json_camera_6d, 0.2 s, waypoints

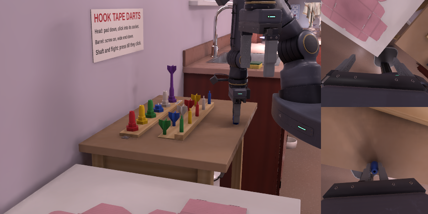R 282 42 1409, 1 97 26, 3 -26 97, 20. L 208 -88 819, 1 97 26, -18 -25 95, 110. Camera 1266, 0 -97 -26
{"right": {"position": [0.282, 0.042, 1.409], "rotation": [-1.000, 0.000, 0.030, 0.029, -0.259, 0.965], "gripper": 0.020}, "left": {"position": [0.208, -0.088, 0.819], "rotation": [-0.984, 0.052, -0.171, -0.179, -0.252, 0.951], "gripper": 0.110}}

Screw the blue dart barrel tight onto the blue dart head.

{"right": {"position": [0.278, 0.034, 1.408], "rotation": [-1.000, 0.014, -0.021, -0.024, -0.259, 0.966], "gripper": 0.000}, "left": {"position": [0.208, -0.088, 0.819], "rotation": [-0.984, 0.052, -0.171, -0.179, -0.252, 0.951], "gripper": 0.110}}
